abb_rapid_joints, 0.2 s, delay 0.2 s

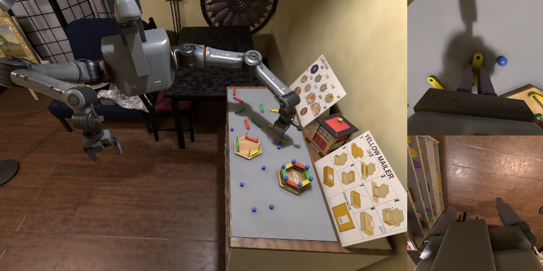R joints 132 38 -122 110 -75 29 156, 463 -223 278, 0 0 -100, 0 -100 0, 94. L joints 82 71 -103 58 -71 8 -71, 430 663 26, 0 0 -100, 50 -87 0, 17. Torso joints 524. Base. Camera 1121 44 1011, -65 16 -75, 28 96 -4
T_ROB_R: MoveAbsJ [131.7,38.0,-121.9,109.7,-75.5,28.5,156.3], vmax, fine, tool0;
T_ROB_R: g_MoveTo 94.0;
T_ROB_L: MoveAbsJ [81.7,70.9,-102.8,58.1,-70.6,8.2,-71.0], vmax, fine, tool0;
T_ROB_L: g_MoveTo 16.8;
Set_torso [523.7];
Set_base [0.0,0.0,0.0];

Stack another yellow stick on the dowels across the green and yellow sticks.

T_ROB_R: MoveAbsJ [131.7,38.0,-121.9,109.8,-75.5,28.5,156.3], vmax, fine, tool0;
T_ROB_L: MoveAbsJ [88.4,74.5,-98.9,67.9,-80.2,3.2,-62.9], vmax, fine, tool0;
T_ROB_L: g_MoveTo 0.0;
Set_base [0.1,0.1,0.0];
